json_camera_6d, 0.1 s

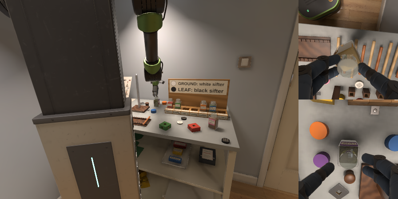R 65 -49 1277, 6 95 31, -28 31 -91, 46, tips 0 -32 146, 12 31 147, -12 31 147. L -400 -12 1061, 6 95 31, -92 -7 39, 28, tips 0 24 145, 12 -21 147, -12 -21 147. Base. Camera 478, -6 -95 -31
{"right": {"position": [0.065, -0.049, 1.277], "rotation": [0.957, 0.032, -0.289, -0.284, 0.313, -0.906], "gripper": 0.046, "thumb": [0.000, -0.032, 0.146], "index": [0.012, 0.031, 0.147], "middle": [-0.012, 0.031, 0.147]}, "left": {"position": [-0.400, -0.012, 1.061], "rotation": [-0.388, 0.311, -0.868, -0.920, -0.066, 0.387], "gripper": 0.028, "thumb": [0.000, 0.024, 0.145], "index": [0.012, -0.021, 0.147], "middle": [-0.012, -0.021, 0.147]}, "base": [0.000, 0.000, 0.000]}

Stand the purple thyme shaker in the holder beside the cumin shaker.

{"right": {"position": [0.067, -0.028, 1.284], "rotation": [0.957, 0.032, -0.289, -0.284, 0.319, -0.904], "gripper": 0.041, "thumb": [0.000, -0.028, 0.146], "index": [0.012, 0.026, 0.147], "middle": [-0.012, 0.026, 0.147]}, "left": {"position": [-0.400, -0.013, 1.061], "rotation": [-0.388, 0.311, -0.868, -0.920, -0.066, 0.387], "gripper": 0.013, "thumb": [0.000, 0.018, 0.144], "index": [0.012, -0.017, 0.146], "middle": [-0.012, -0.017, 0.146]}, "base": [0.000, 0.000, 0.000]}
